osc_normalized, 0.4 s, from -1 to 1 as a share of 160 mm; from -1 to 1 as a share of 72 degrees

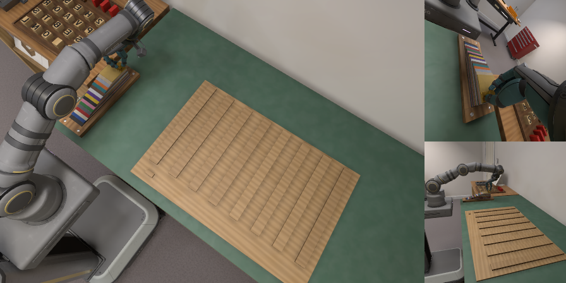R 527 81 954, 0 0 -100, -68 73 0, 10, tips 14 28 104, 18 50 105, 4 50 104. Base. Camera 245 -458 1702, 30 17 -94, 58 -82 4

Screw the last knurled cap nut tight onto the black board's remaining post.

[-0.003, -0.003, -0.017, 0.000, 0.000, 0.000, 1.00, 0.000, 0.000, 0.000, 0.000, 0.000, 0.000, 0.000, 0.000, 0.000, 0.000, 0.000, 0.000]
